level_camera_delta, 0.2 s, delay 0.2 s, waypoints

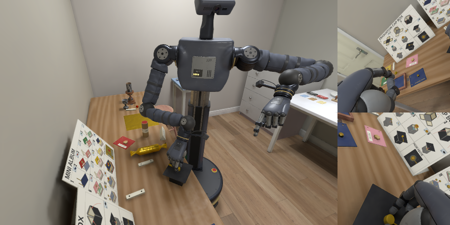R 47 629 569, 0 100 0, -54 0 -84, 10, tips 15 29 124, 16 63 125, 7 45 63, -10 41 56, -22 42 51. L 377 378 521, 0 97 -24, 77 16 62, 0, tips 33 -78 95, 29 -110 121, 5 -40 64, -9 -38 59, -21 -38 54. Base. Camera 711, 0 49 87, 100 0 0

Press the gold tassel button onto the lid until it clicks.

R500497500500499500501t500499500i499502500m500498506r500499506l500499504 L501499499500500500500i500499500m500500500r500500500l500501501 B500500500
